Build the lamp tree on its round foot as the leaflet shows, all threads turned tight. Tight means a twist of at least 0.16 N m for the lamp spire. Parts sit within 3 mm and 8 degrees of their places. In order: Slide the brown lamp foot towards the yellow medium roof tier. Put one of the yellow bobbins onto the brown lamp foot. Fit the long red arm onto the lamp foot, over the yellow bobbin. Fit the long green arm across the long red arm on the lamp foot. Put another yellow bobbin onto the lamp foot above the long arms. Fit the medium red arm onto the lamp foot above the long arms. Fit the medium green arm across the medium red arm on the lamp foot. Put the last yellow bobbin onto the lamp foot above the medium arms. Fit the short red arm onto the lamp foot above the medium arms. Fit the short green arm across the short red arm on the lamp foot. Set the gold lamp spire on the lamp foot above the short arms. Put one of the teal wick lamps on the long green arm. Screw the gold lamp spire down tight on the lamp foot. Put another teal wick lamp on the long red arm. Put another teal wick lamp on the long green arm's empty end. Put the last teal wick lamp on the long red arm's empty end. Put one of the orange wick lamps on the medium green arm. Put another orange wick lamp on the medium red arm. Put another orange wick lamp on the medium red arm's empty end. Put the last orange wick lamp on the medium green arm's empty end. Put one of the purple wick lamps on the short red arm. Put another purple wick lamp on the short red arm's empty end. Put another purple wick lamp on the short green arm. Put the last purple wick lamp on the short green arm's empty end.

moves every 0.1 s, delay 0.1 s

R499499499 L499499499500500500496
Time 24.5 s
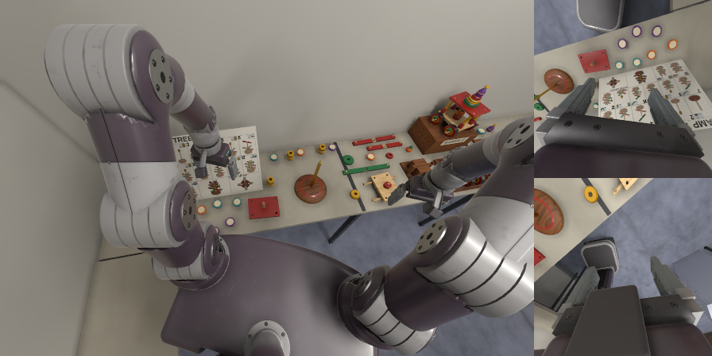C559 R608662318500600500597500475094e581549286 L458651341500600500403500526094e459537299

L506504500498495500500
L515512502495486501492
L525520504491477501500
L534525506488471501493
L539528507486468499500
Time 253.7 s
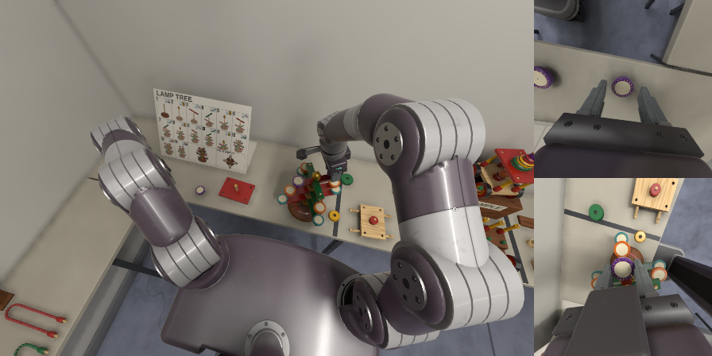C559 R551657344524597505520500402039e545553292 L389711362500600500403500525056e416597328

R500506499 L501512499
R501506498
hold
hold
hold
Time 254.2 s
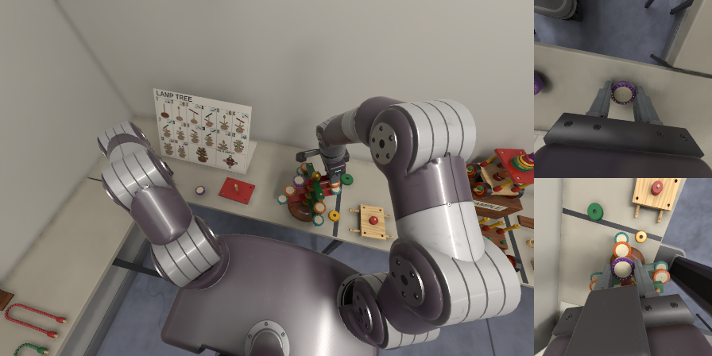C559 R551660344524597505520500402039e544554293 L389716362499600500403500525039e415602329

L500500499500500500490
hold
hold
R500500499500500500517
hold
hold
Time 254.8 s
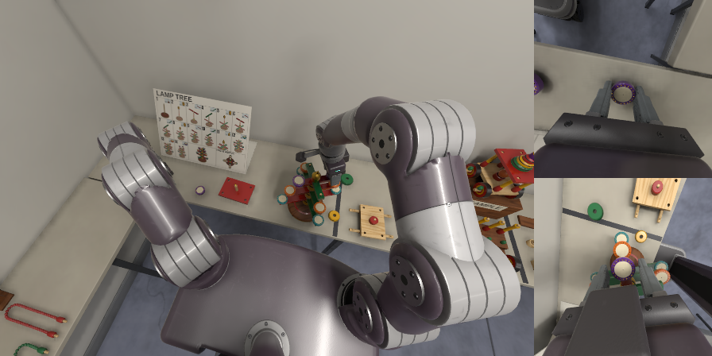C559 R551660345524597505520500402056e544554294 L388716362500600499403500525039e415602329

hold
R503493498 L502492499
R506482497500500501500 L505479499
R516477492500500502500 L516469498500498500500
R530480487500500504500 L533467496500497499500
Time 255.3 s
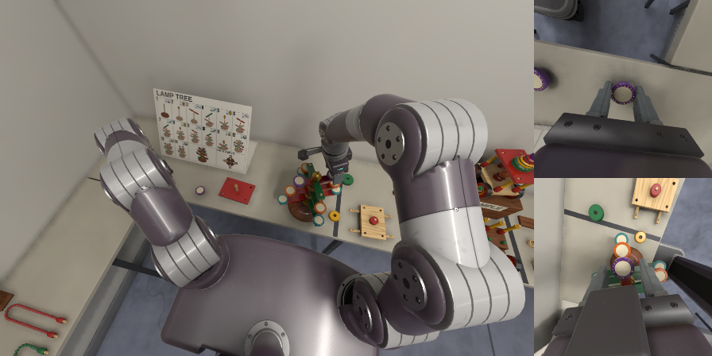C559 R553656344523597505520500402056e546553291 L390711362499600500403499525039e417599328

R541485483499500505500 L546471496500496499500
R546487481498500506500 L553475496500495500500
R547489480498500506500 L555478496500495500500
R547490480499500505500 L555479496500495499500
R548492480499500505500 L555479496499495498500
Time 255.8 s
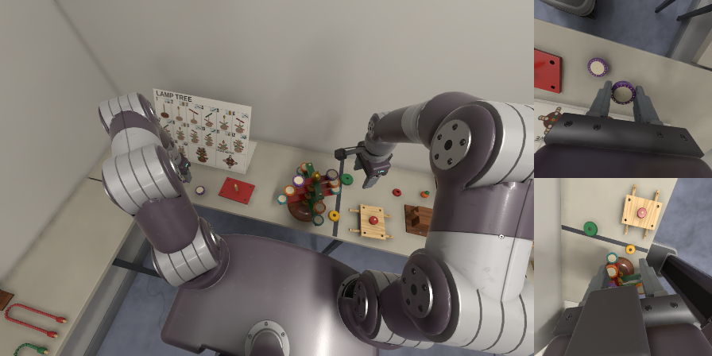C559 R574649336513599504520501402056e556546283 L414697361499600500401499517039e430581328

R548496480498500505500 L555478496499495499500
R548502480498500505500 L555478496500496499500
R548510481498500505500 L555479496500496499500
R543514482499500505500 L555479496500495499500
R534514486499500504500 L555479496500495499500
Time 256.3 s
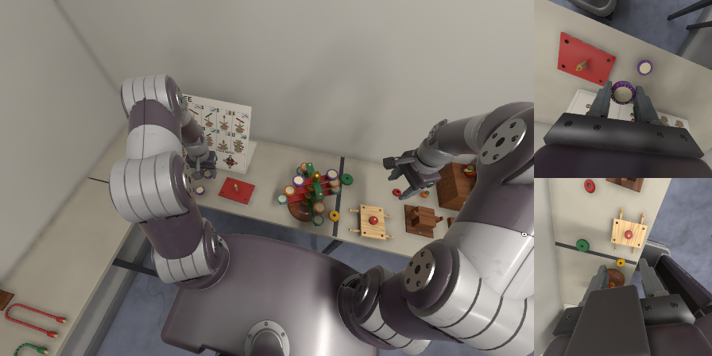C559 R598650326503600501520501402056e568546280 L442687360499600500400499509039e447569326

R521509490 L555478496500495499500
R509504495 L555478496499495499500
L555479496499495498500
R499499499500500500500 L554479497500495498500
L554479497500495499500
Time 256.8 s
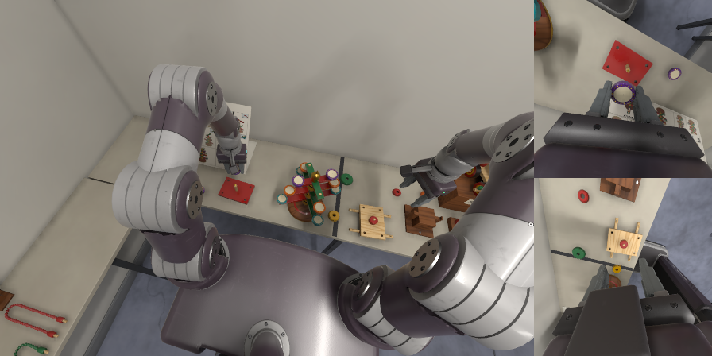C559 R606653323500600501520501402056e575549281 L470676359499600500400499500039e464561321

L555478496500495499500
R500500499 L555479496499495499500
L555478497499495499500
L555479497500495499500
L554479496500495499500
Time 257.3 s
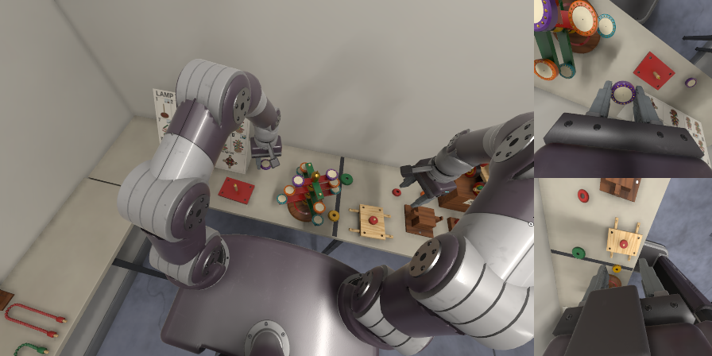C559 R606653323500600501520501402056e575549281 L498665358499600500400499490039e478556315

L554479496500495499500
L555478497500496499500
L552480496500496499500
L547482497500496499500
L536491497500497499500
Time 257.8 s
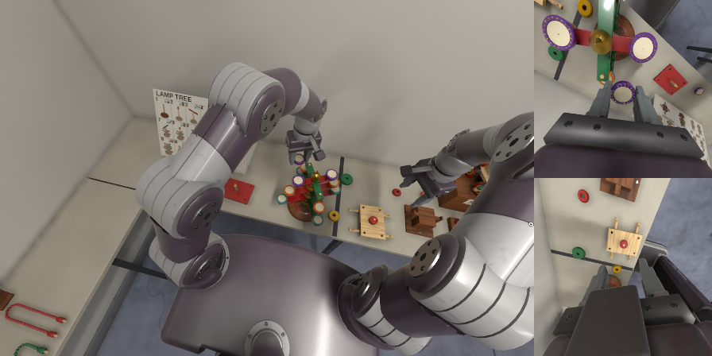C559 R606653323500600501520501402056e575549281 L527654356499600500402499481039e492557312

L520505498500498499500
L507512499
hold
L499502500500500499500
hold
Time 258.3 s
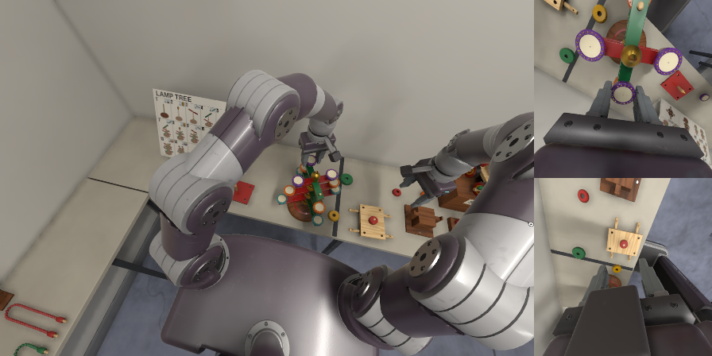C559 R606653323500600501520501402056e575549281 L533657356500600500402500480039e495559313

hold
L499499499
hold
R498499500
R497498500
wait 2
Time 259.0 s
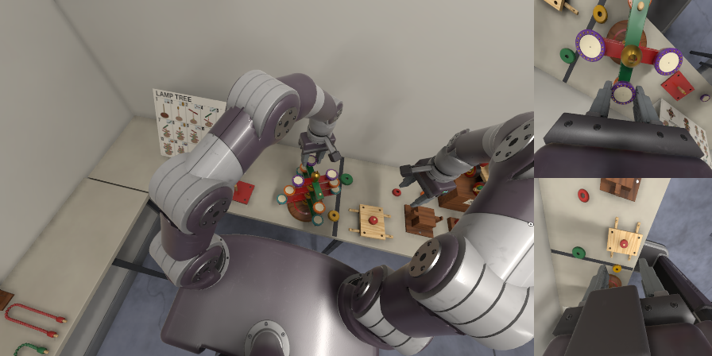C559 R605653323500600501520501402056e574549281 L533657356500600500402500480039e495560313

hold
L499502499
L499505500
L498507500
L498506500
L499506499
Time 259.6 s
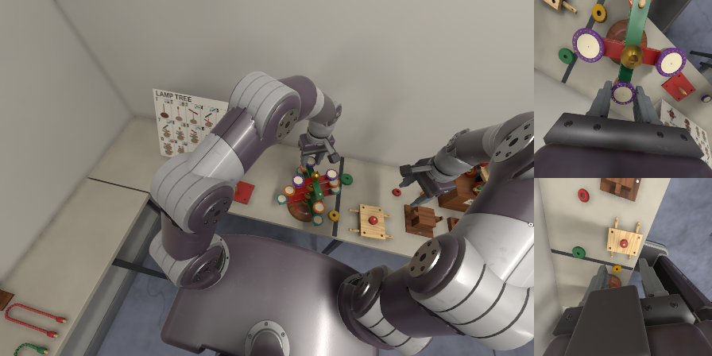C559 R605653323500600501520501402056e574549281 L533660356500600500402500480039e496561313

L499506499
hold
hold
hold
hold
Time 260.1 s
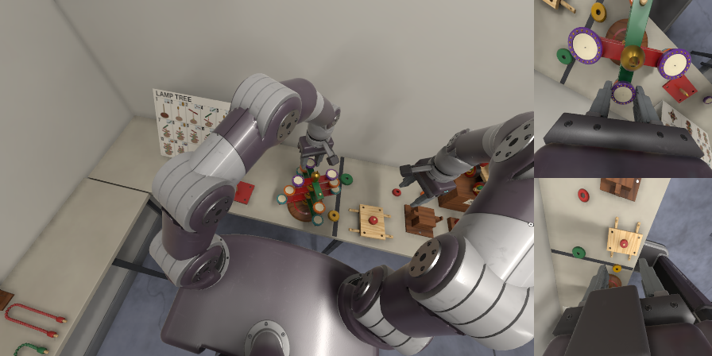C559 R605653323500600501520501402056e574549281 L533662356500600500402500480039e496562314

hold
hold
hold
L498499499500500500517
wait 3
L499492500
L499478500
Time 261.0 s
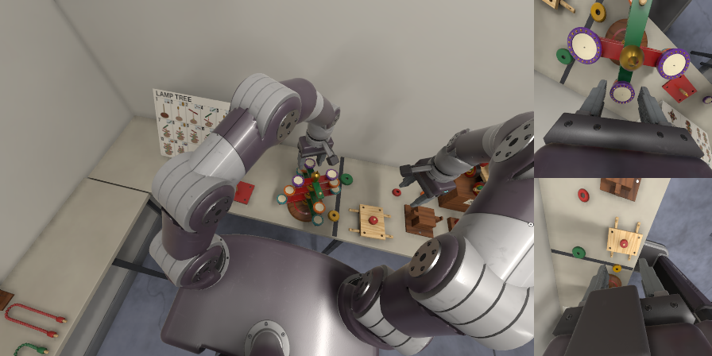C559 R605653323500600501520501402056e574549281 L533661356499600500402499480056e496561314

R499499499 L495469499
L489470499
L476479499500499500500
L459490500
L447497500
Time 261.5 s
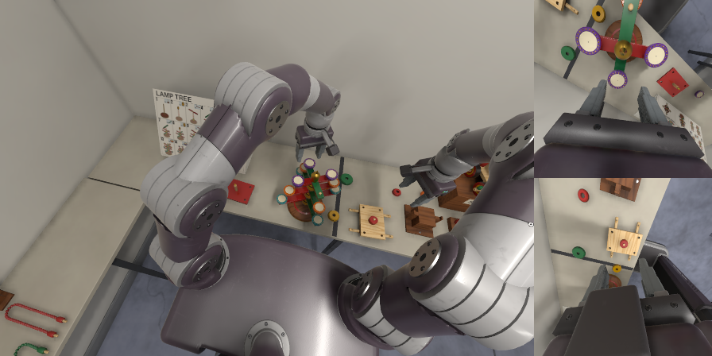C559 R605653323500600501520501402056e574549281 L526649356500600500402500479056e488553310

L441500500
L440501499500499501500
L440503499
L441508500500499501500
L441513500
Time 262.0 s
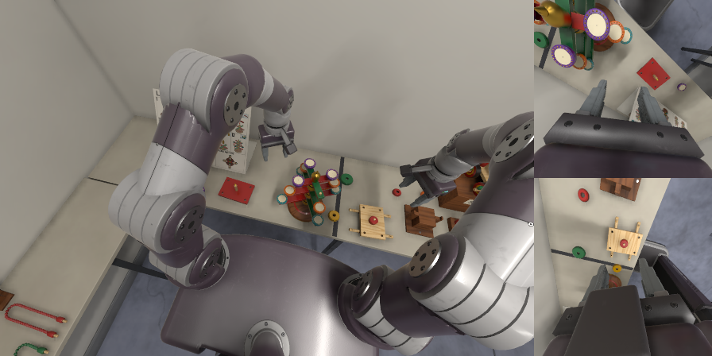C559 R605653323500600501520501402056e575549281 L500650356500600500402500478056e476548307

L443519500500499501500
L445524500500499501500
L448529500500499501500
L450534499500499501500
L452537499
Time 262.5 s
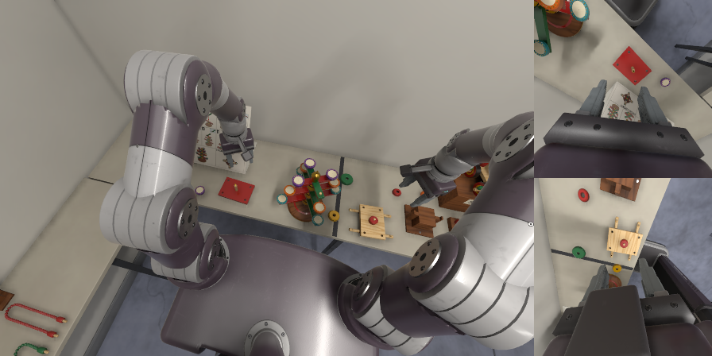C559 R605653323500600501520501402056e575549281 L471660357501600500403501476056e465550311

L453538500501499501500
L454538500
L454538499501499501500
L454538499
L454537500500499501500
